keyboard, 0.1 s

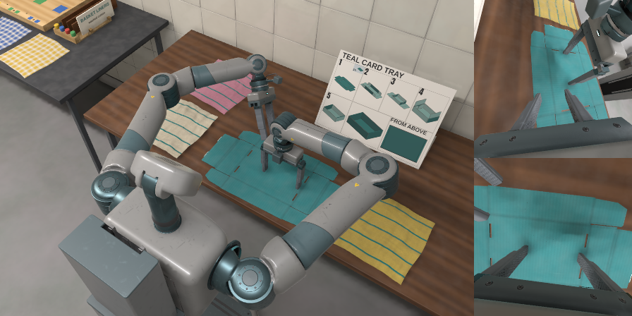R 112 1241 948, 0 100 1, 81 0 -58, 128. L 73 1190 1104, 17 80 -58, -50 -44 -75, 60. Base. Camera 1257, -3 77 64, 100 4 0

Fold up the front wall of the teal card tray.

R> a4 s4
